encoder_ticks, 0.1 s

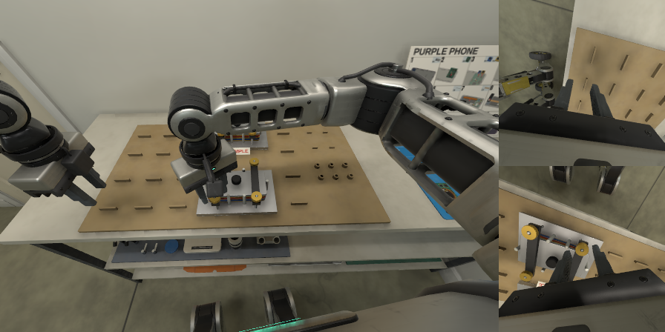R joints 82 11 -90 102 82 -90 -114, 357 29 106, -1 0 -100, -43 90 0, 39. L joints 92 67 -96 118 88 -86 -47, 383 278 133, 1 0 -100, 99 -14 1, 33. Torso joints 366. Base. Head -10 50. Camera 116 -13 474, 63 -11 -76, -17 -99 0
2978,2171,1025,3207,2982,1019,747,39,3099,2809,952,3389,3055,1071,1514,33,366,0,0,2048,1938,2616

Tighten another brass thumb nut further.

2973,2174,1007,3206,2972,1041,457,39,3099,2809,952,3389,3055,1071,1513,33,365,0,0,2048,1938,2616
